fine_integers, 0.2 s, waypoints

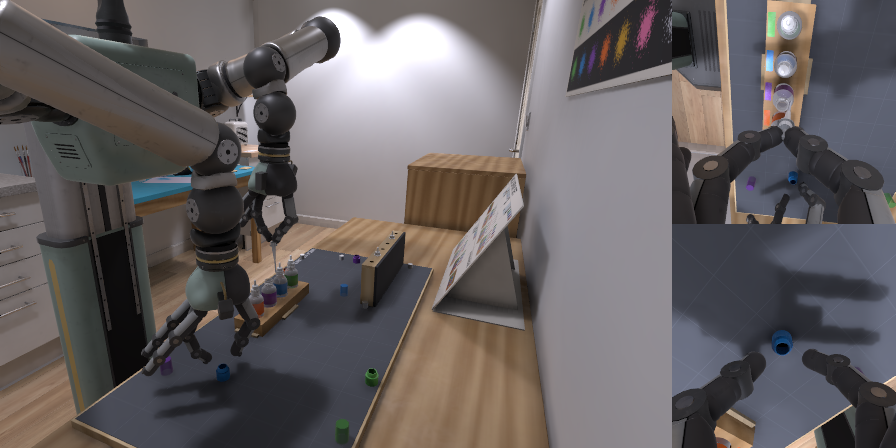R 455 -220 70, -3 -2 -100, -65 -76 3, 28, tips 0 -24 145, 23 103 129, 0 22 146, -23 102 130. L 424 -8 194, -5 0 -100, 100 1 -5, 0, tips 0 9 145, 23 -90 139, 0 -8 147, -23 -83 142. Base. Camera 815 -634 440, -36 89 -29, 92 38 2
45542,-22029,7022,29183,-10796,-271,2817,0,-2371,14511,2303,10250,12916,0,2215,14646,-2303,10216,12951,42414,-778,19393,-21901,-22040,606,0,0,878,14483,2303,-9011,13930,0,-793,14657,-2303,-8294,14233,0,0,0

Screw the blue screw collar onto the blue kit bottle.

45535,-22020,7007,29169,-10792,-269,2835,0,-2387,14506,2303,10228,12990,0,2227,14641,-2303,10234,12935,41618,-1958,18920,-21932,-22052,723,0,0,318,14216,2303,-9169,13889,0,44,14253,-2303,-8303,14226,-2,-10,-2
